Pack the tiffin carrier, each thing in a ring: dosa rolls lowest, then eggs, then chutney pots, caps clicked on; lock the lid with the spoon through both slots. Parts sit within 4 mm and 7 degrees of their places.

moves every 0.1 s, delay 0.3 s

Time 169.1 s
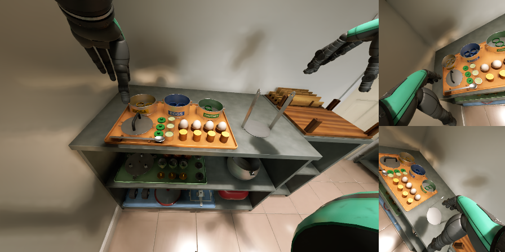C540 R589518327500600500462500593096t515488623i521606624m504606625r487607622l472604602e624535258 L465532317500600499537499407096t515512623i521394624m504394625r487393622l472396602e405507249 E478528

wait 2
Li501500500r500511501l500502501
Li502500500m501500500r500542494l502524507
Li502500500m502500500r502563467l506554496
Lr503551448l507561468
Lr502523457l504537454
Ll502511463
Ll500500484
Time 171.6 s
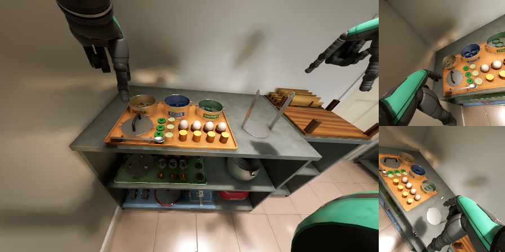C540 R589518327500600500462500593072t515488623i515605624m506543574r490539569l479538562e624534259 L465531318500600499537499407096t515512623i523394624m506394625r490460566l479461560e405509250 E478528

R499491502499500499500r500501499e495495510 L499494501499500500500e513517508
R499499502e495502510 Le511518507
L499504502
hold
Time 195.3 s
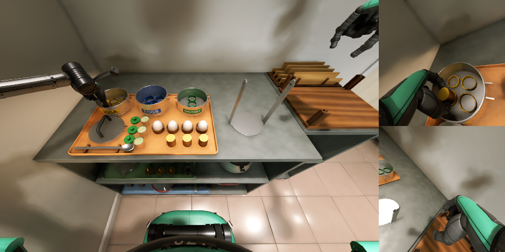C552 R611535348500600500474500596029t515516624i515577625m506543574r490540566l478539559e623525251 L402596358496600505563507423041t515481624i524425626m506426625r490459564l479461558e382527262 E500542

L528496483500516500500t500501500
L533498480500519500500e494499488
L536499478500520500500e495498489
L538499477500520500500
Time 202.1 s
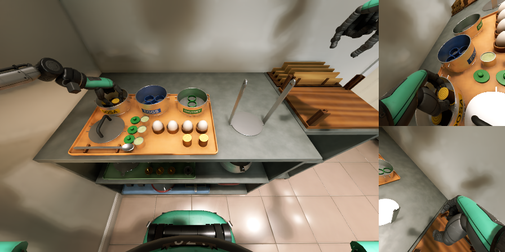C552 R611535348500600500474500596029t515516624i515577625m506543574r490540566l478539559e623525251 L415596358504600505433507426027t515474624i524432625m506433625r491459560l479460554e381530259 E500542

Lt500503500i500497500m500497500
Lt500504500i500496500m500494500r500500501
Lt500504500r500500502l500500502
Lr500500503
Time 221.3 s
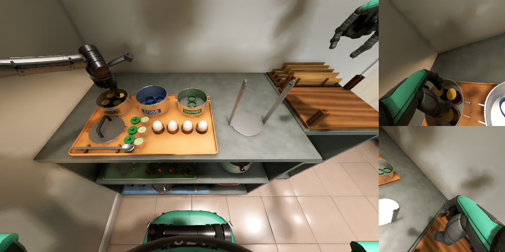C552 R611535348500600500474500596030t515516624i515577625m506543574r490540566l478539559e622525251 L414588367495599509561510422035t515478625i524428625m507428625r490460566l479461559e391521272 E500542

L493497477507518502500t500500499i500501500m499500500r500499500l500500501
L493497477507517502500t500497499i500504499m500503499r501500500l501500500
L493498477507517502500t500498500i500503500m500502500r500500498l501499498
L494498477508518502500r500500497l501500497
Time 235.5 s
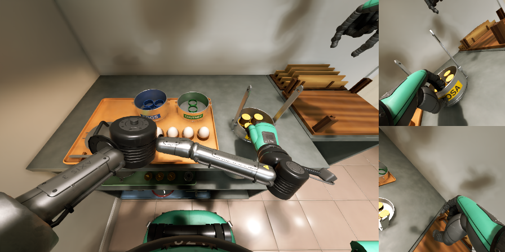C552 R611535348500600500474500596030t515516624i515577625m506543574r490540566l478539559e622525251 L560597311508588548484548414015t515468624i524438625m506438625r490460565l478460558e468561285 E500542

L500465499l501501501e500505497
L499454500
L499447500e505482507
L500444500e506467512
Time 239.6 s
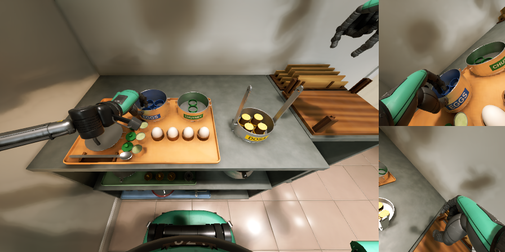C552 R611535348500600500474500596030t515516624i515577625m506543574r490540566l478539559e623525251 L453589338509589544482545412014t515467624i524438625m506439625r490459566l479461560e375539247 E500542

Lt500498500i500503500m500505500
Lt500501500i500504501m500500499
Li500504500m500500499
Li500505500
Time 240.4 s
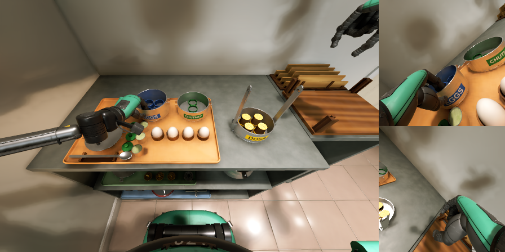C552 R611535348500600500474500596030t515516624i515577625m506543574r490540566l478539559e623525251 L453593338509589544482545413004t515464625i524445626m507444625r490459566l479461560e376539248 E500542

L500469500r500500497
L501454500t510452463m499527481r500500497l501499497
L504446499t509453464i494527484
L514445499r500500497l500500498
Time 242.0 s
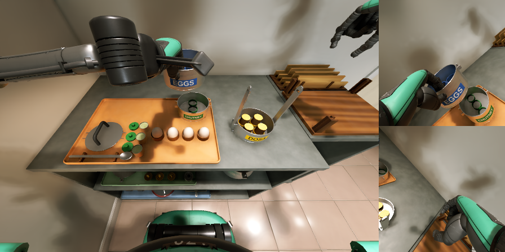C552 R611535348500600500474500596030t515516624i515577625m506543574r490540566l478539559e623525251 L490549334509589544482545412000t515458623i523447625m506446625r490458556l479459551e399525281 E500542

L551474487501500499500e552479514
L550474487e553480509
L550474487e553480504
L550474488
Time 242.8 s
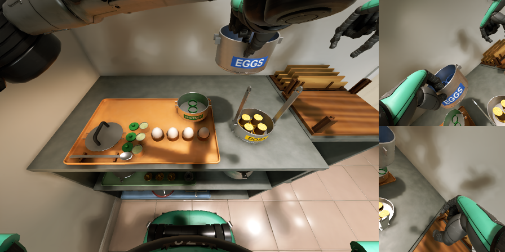C552 R611535348500600500474500596030t515516624i515577625m506543574r490540566l478539559e622525251 L535528324509589544482545413000t515458623i523447625m506446625r490457556l478458551e442510293 E500542

L533529492e526479483
L518536496501501499500e515493492
L506531499e507504500
L500519500e500506503
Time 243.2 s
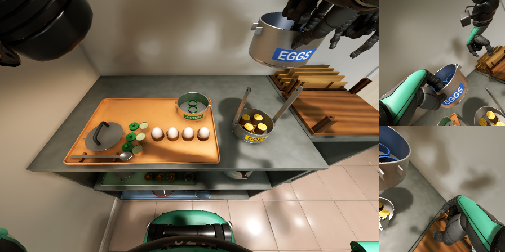C552 R611535348500600500474500596030t515516624i515577625m506543574r490540566l478539559e622525251 L555524319509589544482545413000t515458623i523447625m507446625r490457556l478458551e461500288 E500542

hold
hold
L499499499
L499501499500500500500
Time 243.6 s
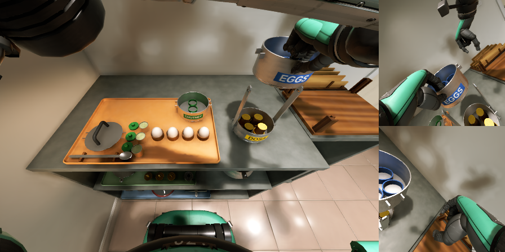C552 R611535348500600500474500596030t515516624i515577625m506543574r490540566l478539559e622525251 L560536318510589545482546413000t515458623i523447625m507446625r490457556l478458551e465499286 E500542

L500509498498499501500
L502518495496498502500
L502522487
L500521482499499501500
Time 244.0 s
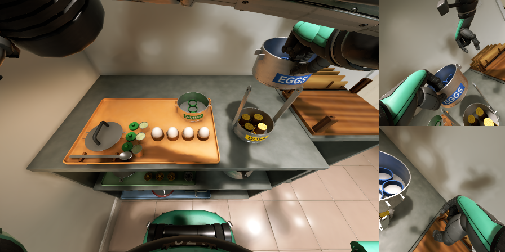C552 R611535348500600500474500596030t515516624i515577625m506543574r490540566l478539559e622525251 L560536318510589545482546413000t515458623i523447625m507446625r490457556l478458551e465499286 E500542

L499524484i494526485m497528479
L499526491
L500525497e503520507
L500522499e502525508
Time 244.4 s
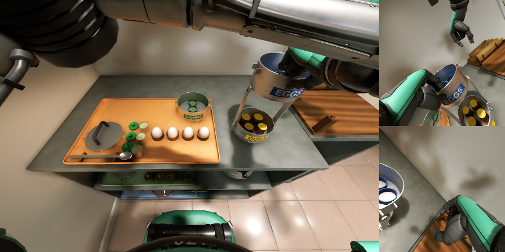C552 R611535348500600500474500596030t515516624i515577625m506543574r490540566l478539559e622525251 L560543314507591541482542411000t515458623i523447625m507446625r490457556l478458551e468502286 E500542

L500521500e501527508
L499522500e501528507
L499529499e500535507
L499538499e500541506
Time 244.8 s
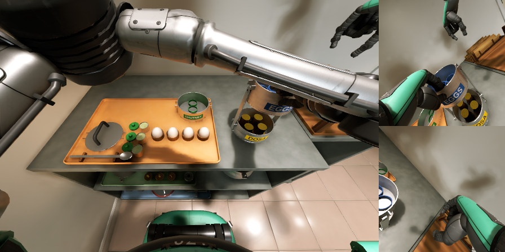C552 R611535348500600500474500596030t515516624i515577625m506543574r490540566l478539559e622525251 L560555311507591541482541411000t514458623i523447625m506446625r490457556l478458551e469510289 E500542

L500539499e502540503
L500531500e500533501
L499518499
L499506499
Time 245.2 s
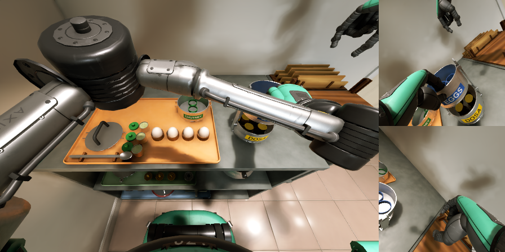C552 R611535348500600500474500596030t515516624i515577625m506543574r490540566l478539559e623525251 L560567311507591541482541411000t514458623i523447625m506446625r490457556l478458551e469524292 E500542

Lt508455467m497529478
hold
L500499500500500500500
L500501500498500500500e500506500
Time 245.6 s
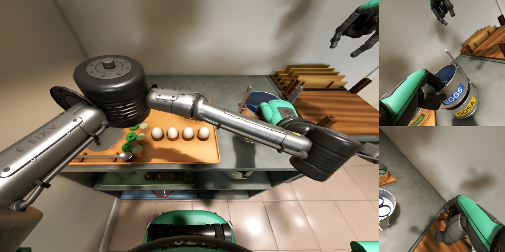C552 R611535348500600500474500596030t515516624i515577625m506543574r490540566l478539559e622525251 L560576311507591541482541411000t514458623i523447625m506446625r490457556l478458551e469533292 E500542

L501502500496500500500e499511500
L500503501496500500500e498512500
L500503501499500500500e499511500
L500503500e500511499
L500503499502500500500e500510499
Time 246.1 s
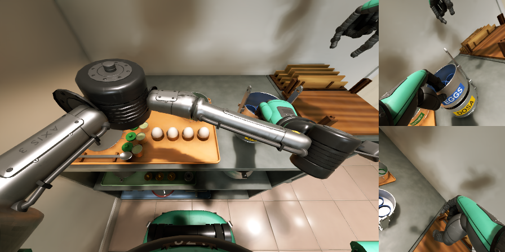C552 R611535348500600500474500596030t515516624i515577625m506543574r490540566l478539559e622525251 L560577311507592538482539409000t514458623i523447625m506446625r490457556l478458551e469535292 E500542

L500503499503500500500e500509499
L499504498503500500500e500510499
L500503499
hold
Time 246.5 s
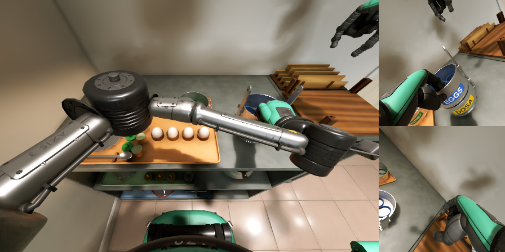C552 R611535348500600500474500596030t515516624i515577625m506543574r490540566l478539559e622525251 L560578311507593537482537409000t514458623i523447625m506446625r490457556l478458551e469539291 E500542

hold
hold
Lt503474487i497514493m498516490
Lt500499500i500501500m500501500e499505499
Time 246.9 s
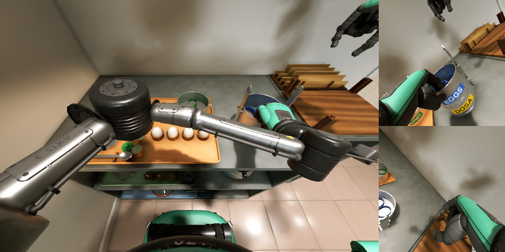C552 R611535348500600500474500596030t515516624i515577625m506543574r490540566l478539559e622525251 L560579311507592539482540410000t515458623i523447625m506446625r490457556l478458551e469541291 E500542

Lt500501500i500499500m499499500
Lt500501500i500498500m499498500
Lt500501499i500498499m500498499
Lt500501499i500498499m500498499
Lt500505500i500494500m500495500r500500503l500501503
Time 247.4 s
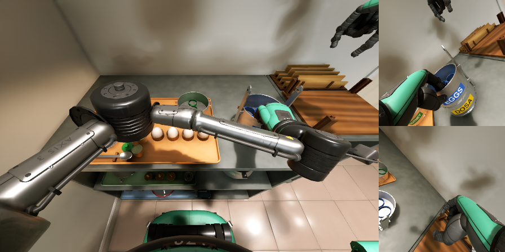C552 R611535348500600500474500596030t515516624i515577625m506543574r490540566l478539559e622525251 L560579311507592539482540410001t515461624i524445625m507445626r490457556l478458551e469543291 E500542

Lt500506501i500495501r500501504
Li500497501r500502507l501502506
hold
Lr500500504l500500503
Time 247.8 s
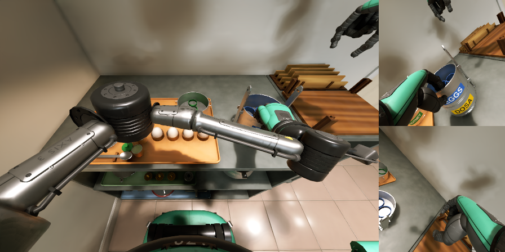C552 R611535348500600500474500596030t515516624i515577625m506543574r490540566l478539559e622525251 L560579311507592539482540410004t515462623i524443624m507442625r490457556l478458551e469543291 E500542

Lr500500502l500500502
Lr500500502l500500502
hold
Lr500500502
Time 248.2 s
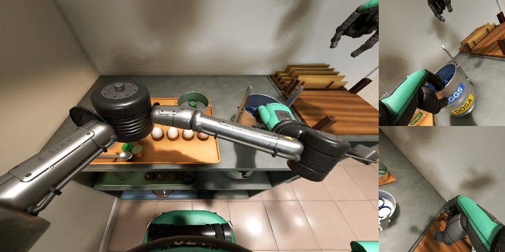C552 R611535348500600500474500596030t515516624i515577625m506543574r490540566l478539559e622525251 L560579311507592539482540410014t514467624i524439625m507438625r490459563l479461557e469543291 E500542

R493500498 L500492499r500501501
R481502494500498501500 L500479499
R467504490500497502500 L499463500
R456506487500496503500 L497451500e499466504
R450506485500495503500 L489448501500501500500e490450506
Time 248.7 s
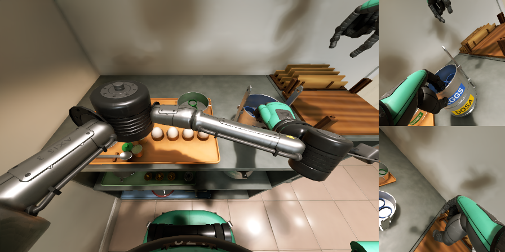C552 R609535347500600500473500596030t515516624i515577625m506543574r490540566l478539559e622525251 L560577311507592539483540410014t515468624i524439625m507438625r490460566l478461559e469543291 E500542

R448507484499495503500 L477452503499501500500e475444507
R447507484499495503500 L462466505497503501500t500504501i500496500m500496500e459448506
R447508485499495503500 L450483507495504502500e444464506
R447507485500495503500 L444497508495505503500e437486505
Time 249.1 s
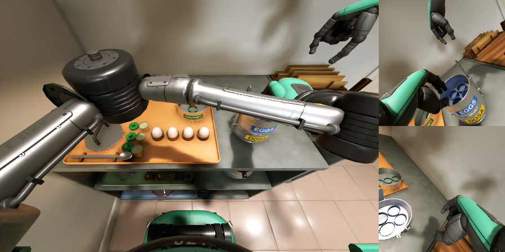C552 R594537343497600500468499595030t515516624i515577625m506543574r490540566l478539559e624526248 L558561311507592540482540410014t515468624i524439625m507438625r490460566l478461559e468530293 E500542

R447507485500495503500 L443504508495505502500e436501502
R448507485499495503500 L444506508495505502500e435510498
R448507485499495504500 L444506508495505502500e436514492
R448507485499495504500 L444506508495504503500e437516487
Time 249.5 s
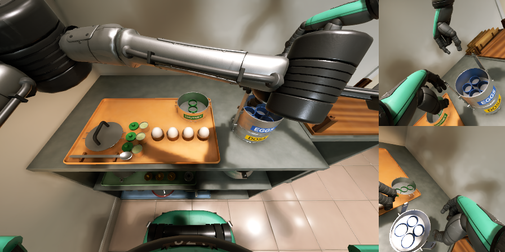C552 R572541337493600499462498593030t515516624i515577625m506543574r490540566l478539559e624527248 L540553314507594535476535409021t514471625i524435625m507435625r490460566l478461559e447516295 E500542

R448507484500495503500 L444505508495504503500e437512480
R449509485500494503500 L443506508495505503500e440511473
R449511485500493504500 L443505508495505502500e441509466
R451518486499494504500 L443507507495505502500e444507460
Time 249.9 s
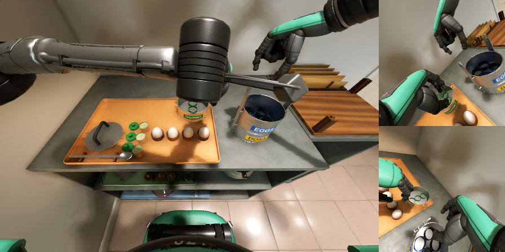C552 R548544329489599497455497589030t515516624i515577625m506543574r490540566l478539559e622527253 L515555317507596527469528409022t514471625i524435625m507434625r490460566l478461559e421521292 E500542

R455525486499494504500 L444506507495505502500
R461533488 L444505507495505502500
R468541490500498502500 L444505507495505502500
R476546493e494513508 L443506507495504502500
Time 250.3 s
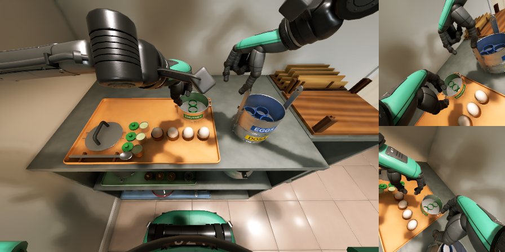C552 R530549324485599496448496586030t515516624i515577625m506543574r490540566l478539559e618528261 L494558319506598521462521410022t514471625i524435625m507434625r490460566l478461559e397525279 E500542

R484551495e496514504 L443506506496504502500
R491547497 L443506505496504502500
R497539498 L444506505496504502500
R500525499 L444506505495504503500
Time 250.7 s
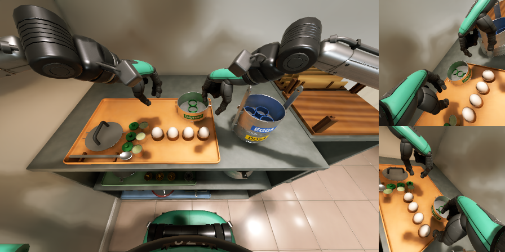C552 R515567320482598495445495584030t515516624i515577625m506543574r490540566l478539559e614534267 L469561322505599513455514412022t514471625i524435625m507434625r490460566l478461559e380528259 E500542

L444506505495505503500
R500502500 L443505505496505502500
L443506505496505502500
L449505504496504502500
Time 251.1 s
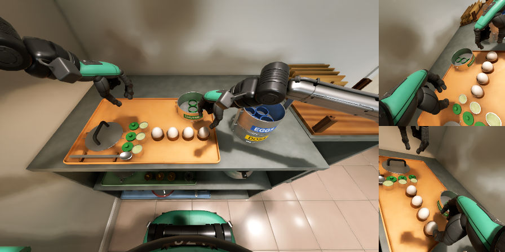C552 R514581319482598495445495584030t515516624i515577625m506543574r490540566l478539559e614539267 L448563323503600508450508414022t514471625i524435625m507434625r490460566l478461559e373529241 E500542

L460504503496503502500
L475502502498502501500
L488501501499501501500
hold
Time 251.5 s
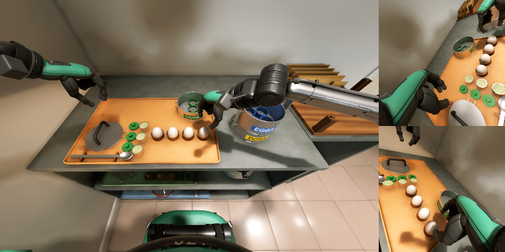C552 R514581319482598495445494584030t515516624i515577625m506543574r490540566l478539559e614539266 L424565325501600501444502417022t514471625i524435625m507434625r490460566l478461559e372529232 E500542

hold
hold
hold
hold
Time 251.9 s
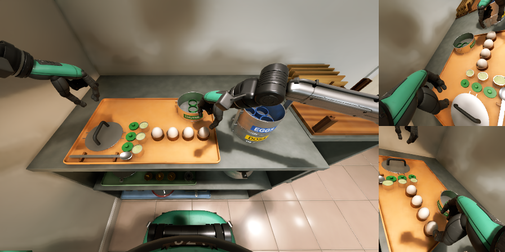C552 R514581319482598495445494584030t515516624i515577625m506543574r490540566l478539559e614539266 L419566326500600500443500418022t514471625i524435625m507434625r490460566l478461559e371529230 E500542

R500500501
hold
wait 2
R501512502
R501526503
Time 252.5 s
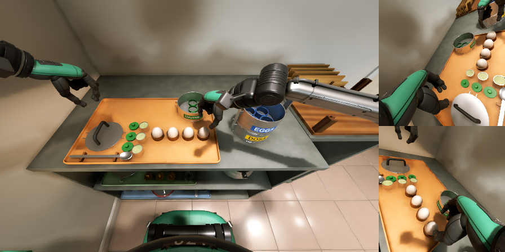C552 R514581319482598495445494584030t515516624i515577625m506543574r490540566l478539559e614539267 L419566326500600500443500418022t514471625i524435625m507434625r490460566l478461559e371529231 E500542

R502533503
R502532502
R501529501
R500524500
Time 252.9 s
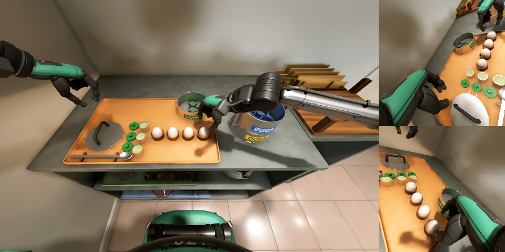C552 R514588320482598495445495584030t515516624i515577625m506543574r490540566l478539559e614541266 L419566326500600500443500418022t514471625i524435625m507434625r490460566l478461559e371529231 E500542

R500514499
hold
hold
Rt500503500i500498500
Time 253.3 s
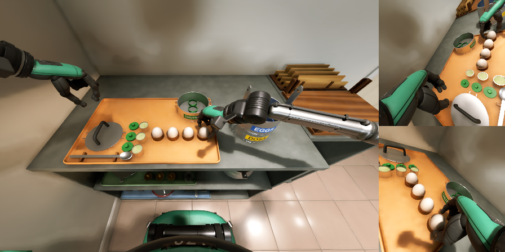C552 R514599321482598495445495584030t515516624i515577625m506543574r490540566l478539559e613546266 L419566326500600500443500418022t514471625i524435625m507434625r490460566l478461559e371529231 E500542

Rt500509500i500492500
Rt500512500i500489500
Rt500503500i500498500
Rt501504499i501496499m500500497r500500498l501500498
Rr500500497
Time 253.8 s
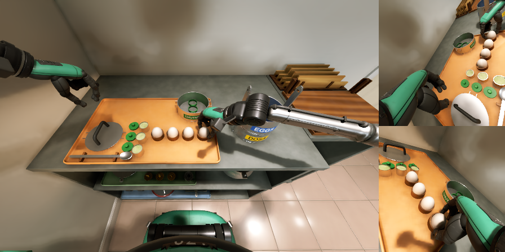C552 R514600321482598495445494584023t515521624i515573625m506543574r490540566l478539559e613546266 L419566326500600500443500418022t514471625i524435625m507434625r490460566l478461559e371529231 E500542

Rt501507499i501493499m500500497l501500497
Rt500507499i500493499m500500497r500500497
Rm500500497r500500497l500500498
Rm500500497l500501498
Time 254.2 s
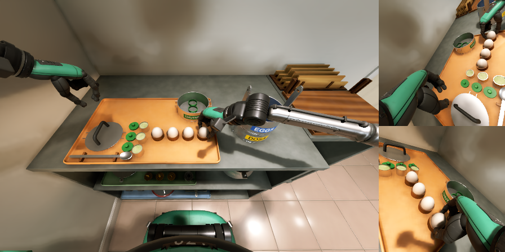C552 R514599321482598495445494584022t515522624i516573625m506543572r490540564l479539558e613546266 L419566326500600500443500418022t514471625i524435625m507434625r490460566l478461559e371529231 E500542

Rm500500497r500501498
R500498500
R500486500
R500472501m500501499r500501499l500501499e502486502
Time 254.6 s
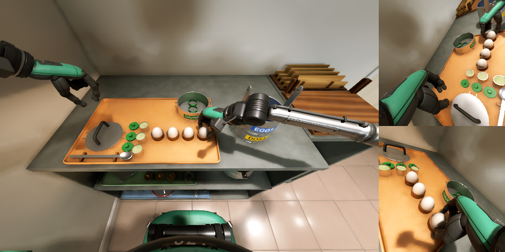C552 R514599321482598495445494584021t515522624i515572625m506543568r490540561l479540555e613546266 L419566326500600500443500418022t514471625i524435625m507434625r490460566l478461559e371529231 E500542

R500457501
R500449500
R500444499
R500443499
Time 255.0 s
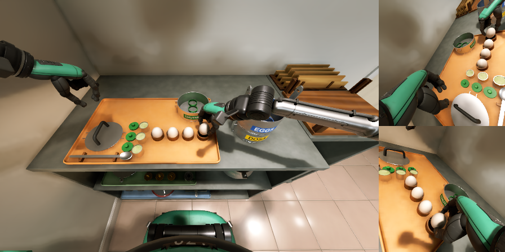C552 R514592321482598495445494584021t515522624i515572625m506544566r490541560l478541554e613544266 L419566326500600500443500418022t514471625i524435625m507434625r490460566l478461559e371529230 E500542

R501444500
R505444500e499479503
R513446501e503479497
R522450502500499500500
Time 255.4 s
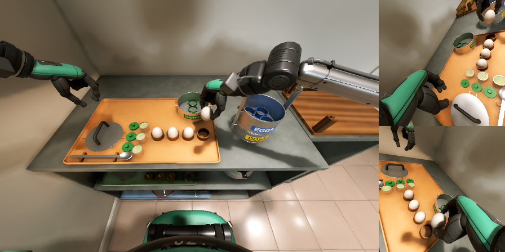C552 R515570321482598495445494584022t515522624i515572625m506544566r490541559l478541554e614537267 L419566326500600500443500418022t514471625i524435625m507434625r490460566l478461559e371529231 E500542

R533458502499497499500
R541466503498496499500
R548475504498496499500
R552484504498496499500
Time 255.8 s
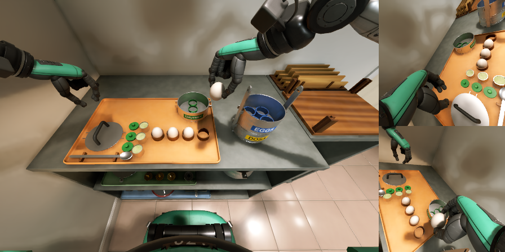C552 R521549321482598495445494583022t515522624i515572625m506544566r490541559l478541554e615529266 L419566326500600500443500418022t514471625i524435625m507434625r490460566l478461559e371529231 E500542

R554496504498495498500
R552507504498494498500
R544524503
R534538502
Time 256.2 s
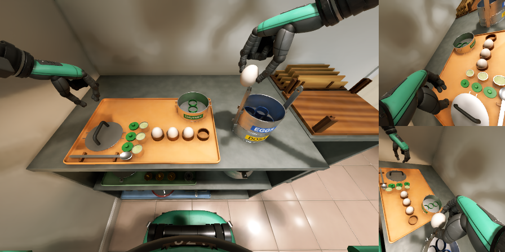C552 R538540322484598492441497580022t515522624i515572625m506544566r490541559l478541554e620527257 L419566326500600500443500418022t514471625i524435625m507434625r490460566l478461559e371529230 E500542

R520549501
R509551501
R502545500
R500533500
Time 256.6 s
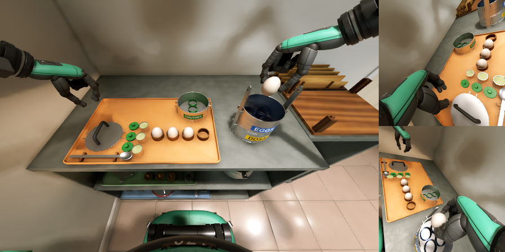C552 R557551324486598490436499577022t515522624i515572625m506544566r490541559l478541554e624530246 L419566326500600500443500418022t514471625i524435625m507434625r490460566l478461559e371529230 E500542

R499518499
hold
R500500500500500500500
hold
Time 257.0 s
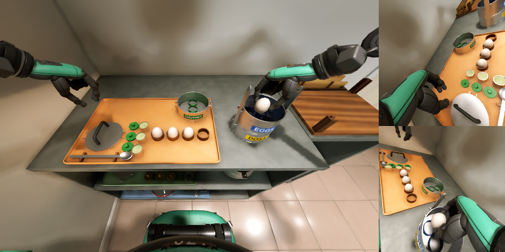C552 R559566324486598490436499577022t515522624i515572625m506544566r490541559l478541554e626532241 L419566326500600500443500418022t514471625i524435625m507434625r490460566l478461559e371529230 E500542

R500501500
R500511499
R500521498
R501528499
R501527500
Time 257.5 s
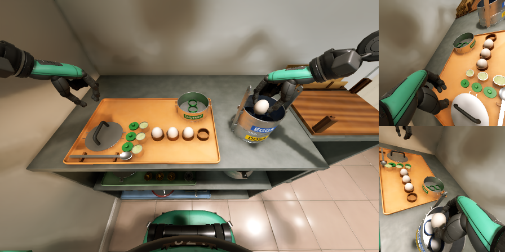C552 R558568324486598489436499577022t515522624i515572625m506544566r490541559l478541554e626532241 L419566326500600500443500418022t514471625i524435625m507434625r490460566l478461559e371529231 E500542

R500522500
R499515499
R499509499
R500505500t499505499i501495499
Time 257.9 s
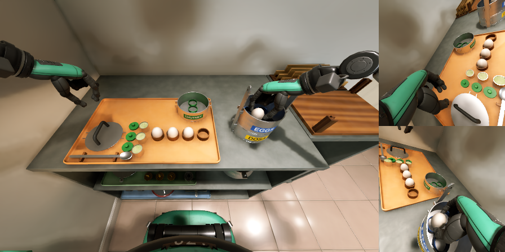C552 R559578324486598489436499577022t515522624i515572625m506544566r490541559l478541554e626534240 L419566326500600500443500418022t514471625i524435625m507434625r490460566l478461559e371529231 E500542

R501503500t500502500i501498500
Rt500499500i500501500
R500500500t501499500i500501500
Rt500498500i499502500
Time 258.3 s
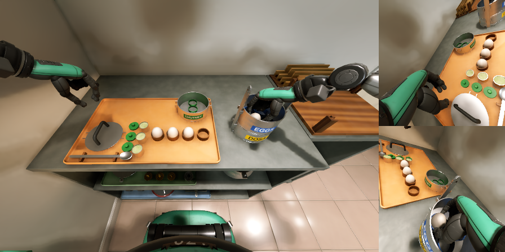C552 R558583323486598489436499577022t515522624i515572625m506544566r490541559l478541554e626534240 L419566326500600500443500418022t514471625i524435625m507434625r490460566l478461559e371529231 E500542

Rt500497500i500502500
Rt500497500i500503500
Rt500497500i500502500m500500502r500500501l500499501
Rm500499505r500499503
